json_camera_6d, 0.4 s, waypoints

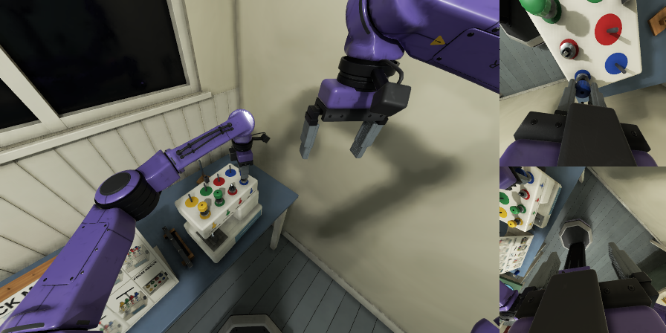R 160 -33 326, 0 73 68, 100 -2 2, 94. L -24 22 644, 0 73 68, -26 -66 71, 28. Base. Camera 1466, 0 -73 -68
{"right": {"position": [0.160, -0.033, 0.326], "rotation": [-0.029, -0.684, 0.729, 1.000, -0.019, 0.022], "gripper": 0.094}, "left": {"position": [-0.024, 0.022, 0.644], "rotation": [-0.966, 0.177, -0.190, -0.260, -0.659, 0.706], "gripper": 0.028}, "base": [0.000, 0.000, 0.000]}

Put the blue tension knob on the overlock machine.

{"right": {"position": [0.159, -0.034, 0.327], "rotation": [-0.029, -0.684, 0.729, 1.000, -0.019, 0.022], "gripper": 0.094}, "left": {"position": [-0.023, 0.022, 0.646], "rotation": [-0.969, 0.167, -0.180, -0.246, -0.662, 0.708], "gripper": 0.040}, "base": [0.000, 0.000, 0.000]}
